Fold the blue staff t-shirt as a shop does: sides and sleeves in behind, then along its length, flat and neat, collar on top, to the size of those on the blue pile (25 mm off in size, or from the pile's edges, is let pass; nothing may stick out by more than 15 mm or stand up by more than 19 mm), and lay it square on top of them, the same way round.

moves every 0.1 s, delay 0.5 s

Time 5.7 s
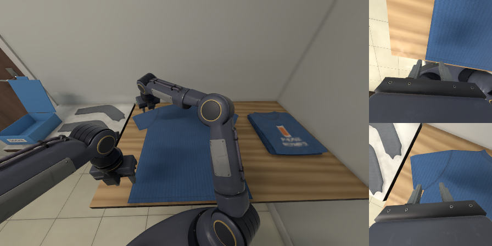C542 R448608401475588541586500551045e523556330 L449613300500600500599500512044e420537230 E478542

R479517510504499502500 L502514496500502500500
R481516509503499502500 L501513497501502500500
R483514507503499502500 L501512497
R486512506 L501510497500501500500
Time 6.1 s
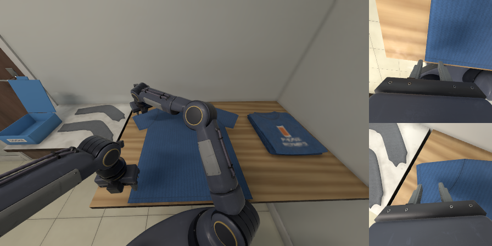C542 R435618408471584546584500554042e513566335 L450622297500600500600500508040e420536230 E478542

R491506503501499501500 L501505498
hold
R501499500
hold
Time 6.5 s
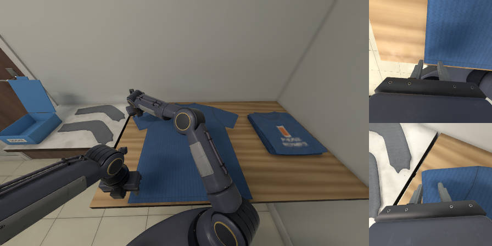C542 R423628414467580549583500556039e505574337 L450629296500600500600500504037e421536232 E478542

hold
hold
R501498498
hold
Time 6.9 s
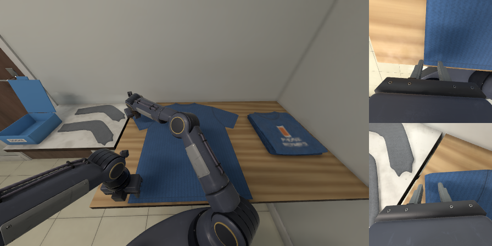C542 R419631415465579550582500557039e501579338 L450632295500600500600500503037e421536233 E478542

L501499499
hold
hold
R501501501 L501501499
R500503502 L501503499
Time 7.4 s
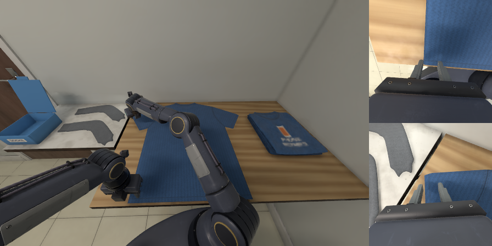C542 R419631415465579550582500557039e501579338 L450632295500600500600500503037e421536233 E478542

R500505504 L501505499
R499505505 L501506499
R499505505 L502507499
R499506505 L502507499
R499506505 L501506499
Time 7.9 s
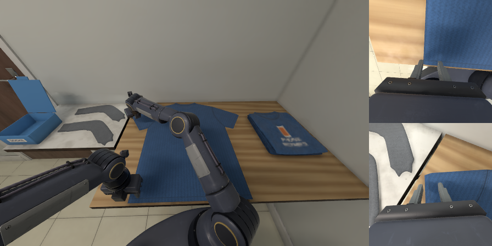C542 R419631416465579550582500557039e501579338 L450632295500600500600500503037e421536233 E478542

R499506505 L501506499
R499504504 L501505498
R500503503 L502504498
hold
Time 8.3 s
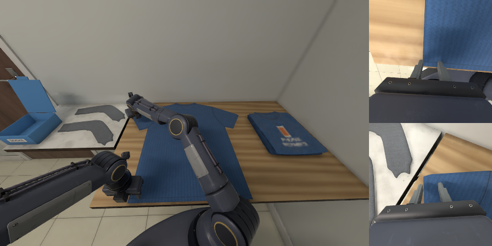C542 R418634418465579550582500557039e500582339 L451635295500600500600500503037e421536235 E478542

R501500500
R501499500501500500497 L500499500500501500497
hold
hold
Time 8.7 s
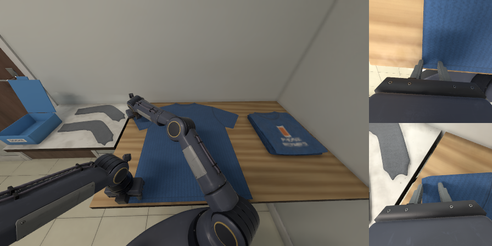C542 R418637420465579550582500557039e498586340 L451638295500600500600500503037e422536236 E478542

R500499499500500500509 L501499499500499500509
hold
hold
R501499499
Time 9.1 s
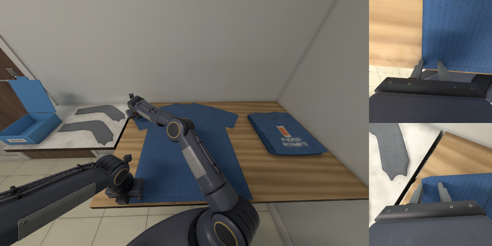C542 R418637421465579550582500557039e497587340 L451638295500600500600500503037e422536237 E478542

hold
hold
hold
R501500499 L501501499
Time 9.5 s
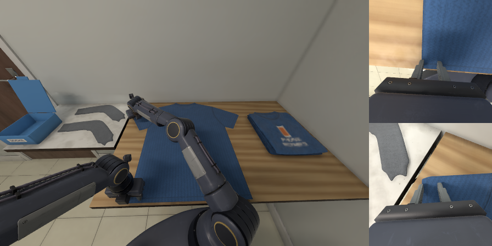C542 R417637421465579551582500557036e497587340 L451638295500600500600500503034e422536237 E478542

R501501499 L501502499
hold
L500500500
hold
hold
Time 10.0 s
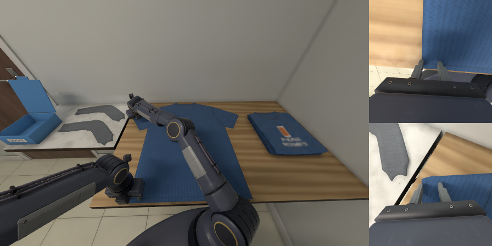C542 R417637421465579551582500557038e497587340 L451638295500600500600500503036e422536237 E478542

R501501500 L501501499
R501502500
hold
hold
R501503499 L500502499
L500503499
R501504499
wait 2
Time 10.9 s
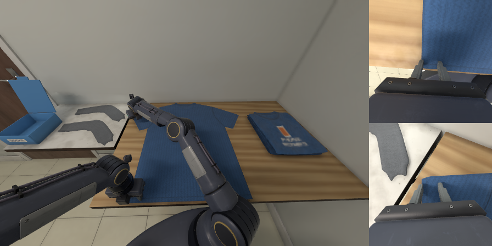C542 R417638421465579551582500557038e497587340 L451639295500600500600500503036e422536237 E478542

R502503500499500500493 L501502499500500500495
R503502501499500500490 L502502500500500500490
R503502501 L503502500500500501490
R503502501500500499490 L504502499500500501490
R503502501500500499496 L504502499
R503502501500500499490 L503502499500501500491
R503502500500500500495 L503502499
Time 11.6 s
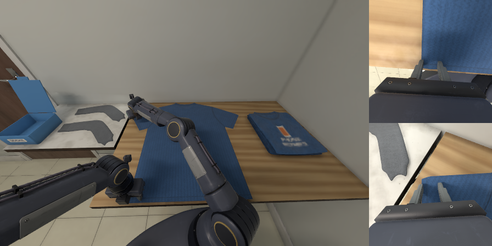C542 R417638421465578551582500557038e498587340 L451639295500600500600500503036e422536238 E478542

R503502500500500500497 L502502499500500500497
R503502501 L503502499
R503502501500500499490 L503502499500500501496
R503502501500500499495 L503502499
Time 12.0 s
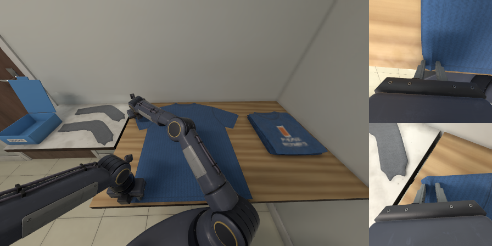C542 R418638422465579551582500557024e498587340 L452639295500600500600500503025e422536238 E478542

R504502501499500499495 L503502499500500500494
R504502501499500500495 L504502499500500500495
R504502502500500500495 L504502499
R504502502 L504502499
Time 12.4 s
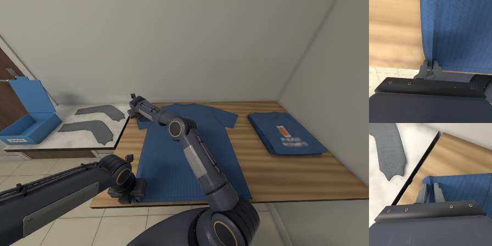C542 R419638422465578551582500557018e499586341 L453639295501600500600499503015e422536238 E478542

hold
L501502499500500500490
hold
R502502499500500499490
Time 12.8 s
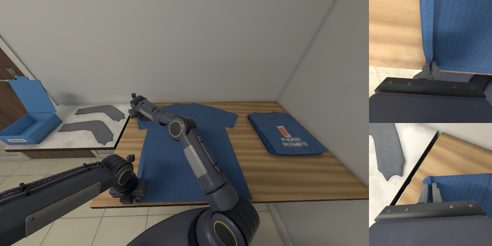C542 R420638423465579550582500557009e499586341 L454639295500600500600500503005e423536239 E478542

hold
hold
hold
hold
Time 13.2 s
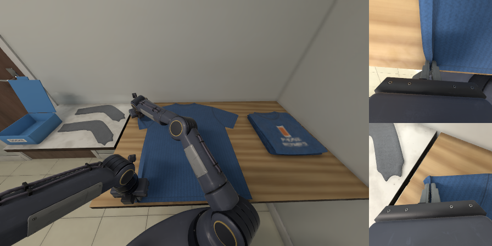C542 R421638423465579551582500557004e500586341 L455639295500600500600500503005e423536239 E478542

hold
R503497500499501500500 L501500499
R504492500499503501500 L502498499
R505487500499503501500 L503496499500500501500
R506484499499503501500 L503495499
R507483499499503502500 L503494500500500501500
R508484499499504502500 L503494500
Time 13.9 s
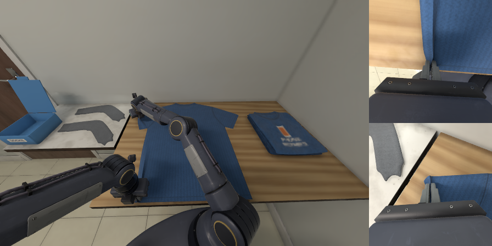C542 R421638423465579551582500557003e500586341 L455639295500600500600500503004e423536239 E478542

R510483500498504501500 L504493499500500501500
R511482499498504501500 L505493499
R512482499498504502500 L505493500500500501500
R514481500499504502500 L505493499500500501500
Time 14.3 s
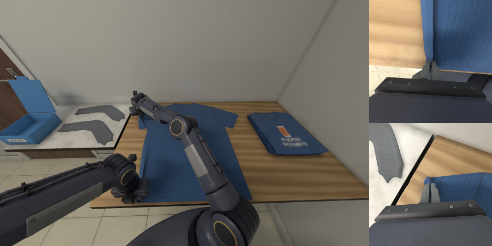C542 R423633423466579551585502553003e501584340 L456638295499600500600501503004e423535239 E478542

R516481500499504502500 L506493499500500501500
R518481499498505502500 L507493499500500502500
R520482500498505502500 L508493500
R520482500498505502500 L508493500500501501500
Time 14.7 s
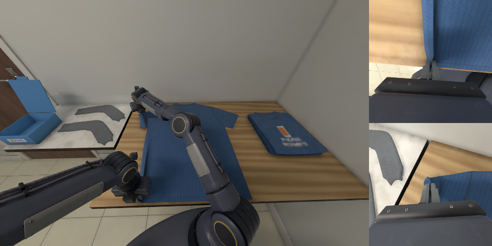C542 R427626423467580551587505548003e503580340 L457635295498600500600502503004e423535238 E478542

R522482500498505503500 L508493499500500501500
R524483499498505503500 L509493499500500501500
R527484500498505503500 L510494500500500501500
R527485500498506502500e521490497 L510494500500500501500
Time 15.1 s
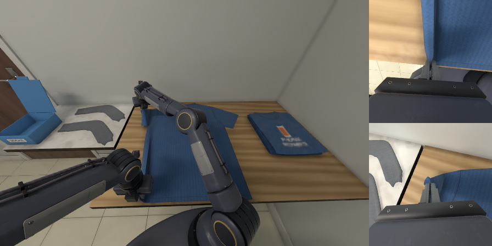C542 R433618423468580551590509542003e508574339 L460632295496600500600504503004e424535238 E478542

R528487500499506502500 L511495499500500502500
R529488500499506503500 L511495499
R532489500498505503500 L512496500500500501500
R532491500498505503500 L512496500500500501500
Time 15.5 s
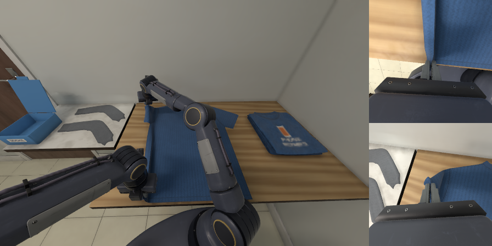C542 R442611424469580551593514535003e516568337 L463629295494600500600506503004e425535239 E478542

R532493500498506503500 L512497499500500502500
R532496500499506503500 L512498499
R533498500499506503500 L512499500500500501500
R533499500499506503500 L512499499500500501500
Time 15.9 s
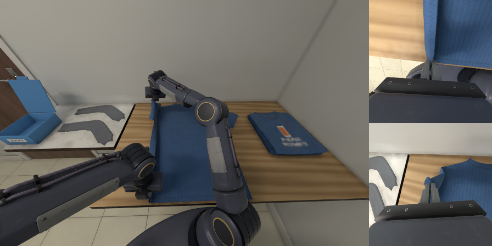C542 R454605424470580552595518527003e525562336 L467627295492600500600508503004e427535241 E478542

R533501500498506503500 L512500499500500502500
R533503500498505503500 L512501499
R531506500499505503500 L512502500500500501500
R529507500499506503500 L511502500500501501500
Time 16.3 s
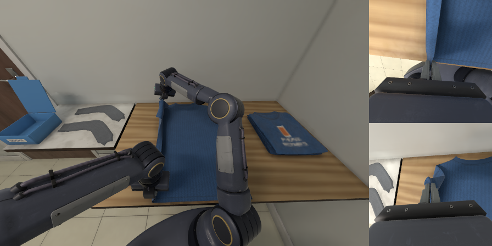C542 R466603424471580553595522519003e535557333 L472626295490599500599510503004e429534244 E478542

R529509500499506503500 L510503499
R527510500499505503500 L510503499500500501500
R526512500500505503500 L510504499501500502500
R524513499500505503500 L509504500
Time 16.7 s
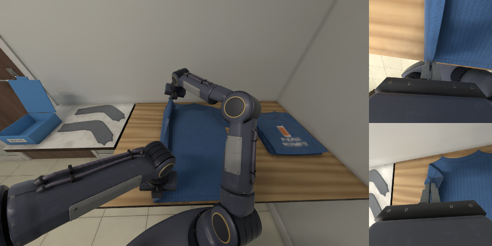C542 R483603425471580553596528510003e544554329 L478626295487599499599513503004e433534248 E478542

R523514499499505503500e514501497 L508505500500500501500
R521514500499505502500e512502499 L507505499500500501500
R518515500500505502500 L506505499500500501500
R517515499500505503500 L506505499500500501500
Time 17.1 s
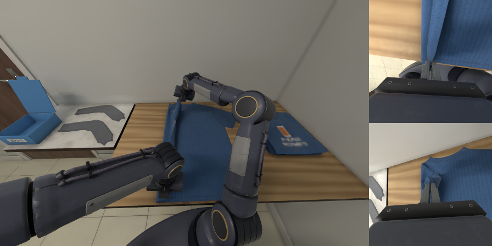C542 R495608425472579555595532502003e551552326 L482627295486599499599514502004e436534251 E478542

R515516499500504503500 L505506499500500501500
R514516499500504502500 L505506499500500501500
R512515499500504502500 L504505499500500501500
R511515499500504502500 L504505499500500501500
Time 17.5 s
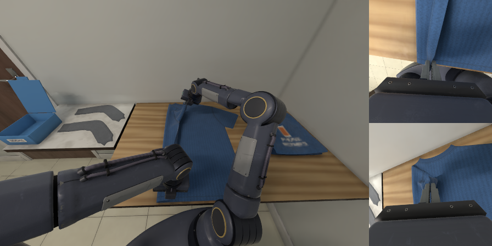C542 R505614425473578556593536495003e556552324 L486629296484599500599516502004e440535254 E478542

R509515499500504502500 L503505499500500501500
R508515499500504502500 L502505499500500501500
R506513499500503502500 L502505499
R505512499500503502500 L502505499500500501500
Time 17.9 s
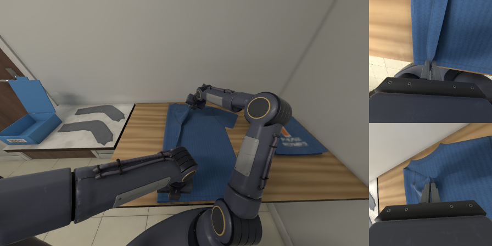C542 R511621425474577558591540489003e559553324 L488632296482598499598518502004e443535257 E478542

R505511499500503502500 L501504499
R504510499500503502500 L501503499
R501506499 L500502499
L500501499
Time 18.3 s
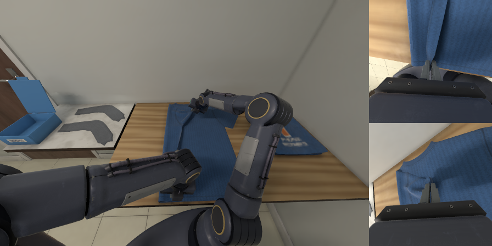C542 R516628426475576559589542483003e560554324 L490634296481598499598519502004e446536259 E478542

hold
hold
hold
hold
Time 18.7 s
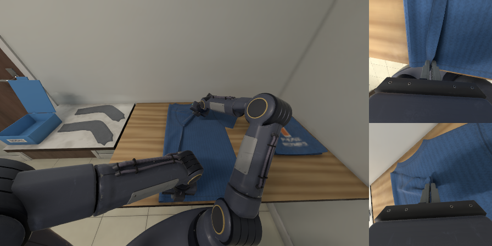C542 R518634426475576560587545479003e561555325 L491636296480598499598520502004e448536260 E478542

L499500498
R499498499
hold
L499500499
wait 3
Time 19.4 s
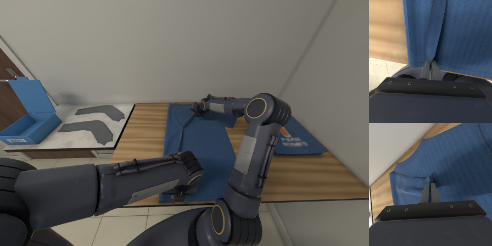C542 R518634426475576560587545479003e560555326 L491637296480598499598520502004e448536260 E478542

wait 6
R501500498499501496510 L501500499501500499510
R502501498498501492500 L502500499501500497500
R502500498497502489500 L503500499500500495500
R503499498497502489516 L503500499500500495513
R503499498498502490500 L503500499500500495500
R504500498498502490507 L504499499500500495507
R504500498497502490500 L504499499501500495500
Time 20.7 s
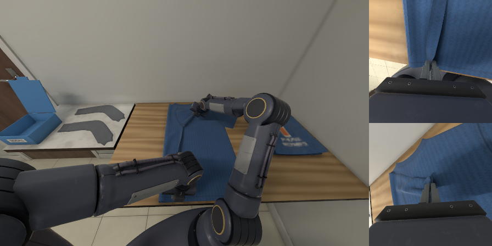C542 R518634426476576560587545479003e559554326 L491637296480598499598520502004e448536260 E478542

R503500498497502490507 L503500499501500495507
R503500497497502490500 L503500499500500495500
R503499497497502489507 L503500499500500496507
R503499498498502489500 L503499499500500496500
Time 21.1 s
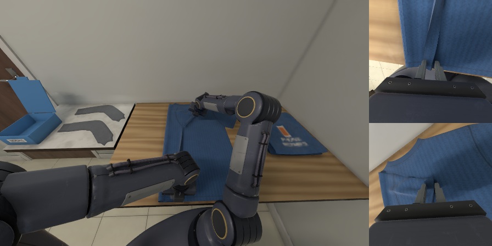C542 R520635425490582557592529475021e552553326 L492637296487599499599513502021e445536259 E478542

R502499498498502491500 L503499499500500496500
R502499498498502494500 L502500499500500497500
hold
hold
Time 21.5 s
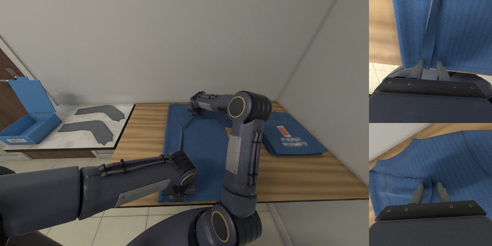C542 R521635424504584553595514471035e546553327 L494637296494600500600506503035e443536258 E478542

hold
hold
hold
R501499498 L502499499
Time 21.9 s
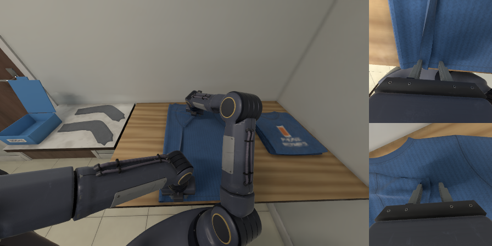C542 R523635424517585550595500468042e541554329 L495637296500600500600500502042e442536258 E478542

R503499497 L504500499
R505500496 L506500499
R505500496 L506500499
R505499496 L505499499
R505499496 L505500499
R505499496 L505500499
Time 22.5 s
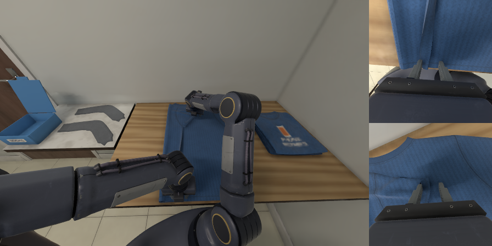C542 R523635424517585550595499468042e541554329 L496637296500600500600500502042e442536258 E478542

R505499496 L505500499
R505499496 L505499499
R504499497 L506499500
R504499497 L506500500
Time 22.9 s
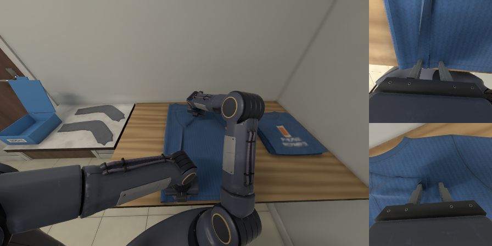C542 R525636422517585550595500468042e542553328 L498637296500600500600500503042e444536259 E478542

R504499496 L505500499
R503499497
hold
hold
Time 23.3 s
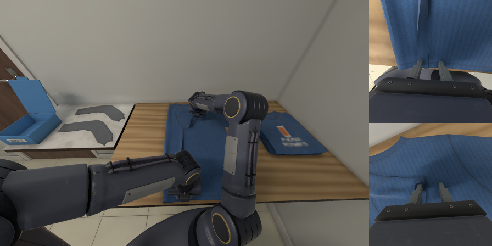C542 R527636421517585550595500468042e544552326 L500637296500600500600500502042e445536260 E478542

hold
hold
hold
R503498497 L499500499
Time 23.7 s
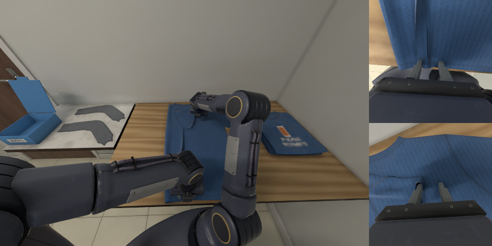C542 R529636420517585550595500468042e545551326 L502637296500600500600500502042e447536261 E478542

R507497494 L497500499
R509496493500499500500 L496500499
R508495493 L496500499
R508494493500499501500 L495500499
R509492492500498500500 L494499499
R509490491499498500500 L494499498
R508489491499498500500 L494500498
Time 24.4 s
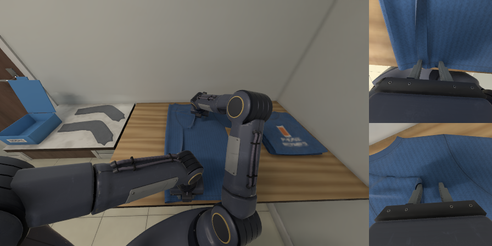C542 R530636419517585550595499468042e546551325 L502637296500600500600500502042e446536261 E478542

R508487492499498500500 L494500499
R507486492499498500500 L494500499
R505485493499498500500 L494500499
R503484494499498500500 L494500499
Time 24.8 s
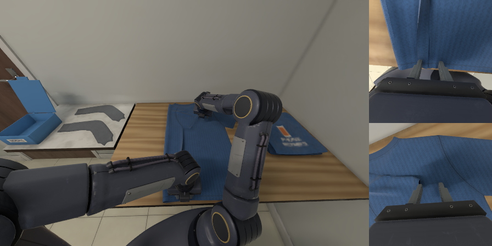C542 R534634417516585550595500469042e549548321 L500637296500600500600500502042e445536260 E478542

R502485495500498500500 L494500499
R502485495500498500500 L495499499
R501487496 L496499499
R501488497 L497500499
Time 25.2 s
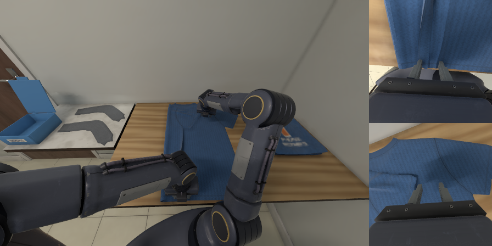C542 R538628413514586549596500473042e553546317 L498637296500600500600500502042e443536259 E478542

R500493498 L498500499
hold
R499499499
hold
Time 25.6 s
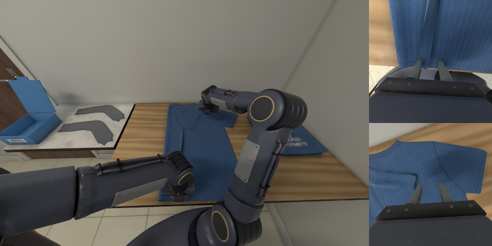C542 R539623412513586549597500476042e555544313 L496637296500600500600500502042e442536258 E478542

hold
L500497499
L499494499
L498491498
